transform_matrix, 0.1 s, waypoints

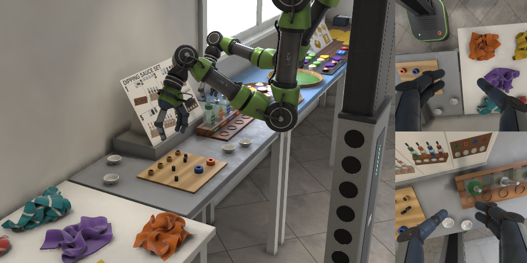R 593 -220 205, 0 -5 -100, -12 -99 5, 49, tips 0 -33 145, 12 33 146, -12 33 146. L 388 399 313, 0 0 -100, 17 99 0, 59, tips 0 38 145, 12 -38 146, -12 -38 146. Base. Camera -435 1652 968, 46 -79 -40, -87 -50 -1
right matrix: 0.993 -0.120 -0.002 0.593 -0.119 -0.992 -0.048 -0.220 0.004 0.048 -0.999 0.205; gripper: 0.049; thumb: 0.000 -0.033 0.145; index: 0.012 0.033 0.146; middle: -0.012 0.033 0.146
left matrix: -0.986 0.168 -0.003 0.388 0.168 0.986 0.003 0.399 0.003 0.002 -1.000 0.313; gripper: 0.059; thumb: 0.000 0.038 0.145; index: 0.012 -0.038 0.146; middle: -0.012 -0.038 0.146
base: 0.000 0.000 0.000

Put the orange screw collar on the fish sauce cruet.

right matrix: 0.800 0.595 0.073 0.576 0.598 -0.801 -0.026 -0.162 0.042 0.065 -0.997 0.184; gripper: 0.050; thumb: 0.000 -0.034 0.145; middle: -0.012 0.034 0.147
left matrix: -0.986 0.168 -0.002 0.388 0.168 0.986 0.003 0.399 0.002 0.003 -1.000 0.312; index: 0.012 -0.038 0.147; middle: -0.012 -0.038 0.147
